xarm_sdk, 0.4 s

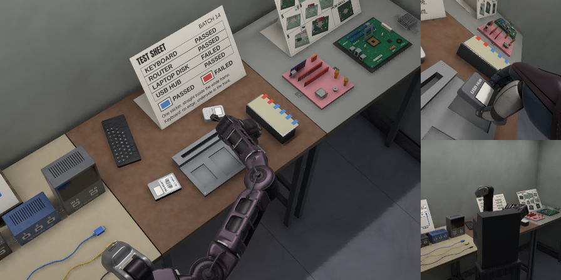R 567 -517 877, 9 -2 -100, 27 -96 5, 41, tips 14 13 105, 18 66 105, 4 66 106, -10 66 102, -23 62 91. Base. Camera -405 4 2430, 53 -21 -82, -40 -92 -2
arm.set_servo_cartesian([567.5, -517.0, 877.4, 177.2, -4.8, 16.0])
arm.set_gripper_position(431)
arm.move_thumb(13.7, 12.7, 104.7)
arm.move_index(18.2, 66.4, 105.5)
arm.move_middle(4.0, 66.0, 105.6)
arm.move_ring(-10.5, 65.9, 102.2)
arm.move_little(-23.2, 62.0, 91.5)
base.move(0.0, 0.0, 0.0)

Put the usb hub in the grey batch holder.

arm.set_servo_cartesian([563.8, -516.2, 844.6, 177.3, -5.0, 17.2])
arm.set_gripper_position(275)
arm.move_thumb(14.6, 31.5, 100.8)
arm.move_index(17.8, 56.3, 104.2)
arm.move_middle(3.4, 60.0, 104.1)
arm.move_ring(-10.0, 63.6, 101.4)
arm.move_little(-23.2, 61.9, 91.5)
base.move(0.0, 0.1, 0.0)
